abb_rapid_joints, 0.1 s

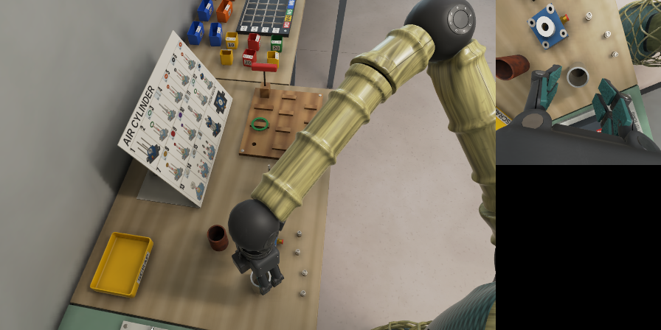R joints 136 22 64 115 -52 -71 12, 564 55 112, -1 0 -100, -90 43 1, 67. Torso joints 453. Base. Camera 403 275 921, 33 -46 -83, -86 -51 -7
MoveAbsJ [135.6,21.9,64.4,114.6,-52.0,-70.5,11.7], vmax, fine, tool0;
g_MoveTo 66.9;
Set_torso [452.6];
Set_base [0.0,0.0,0.0];

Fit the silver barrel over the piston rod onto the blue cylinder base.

MoveAbsJ [135.4,21.8,64.1,114.8,-52.2,-70.2,11.8], vmax, fine, tool0;
Set_base [0.1,0.0,0.0];
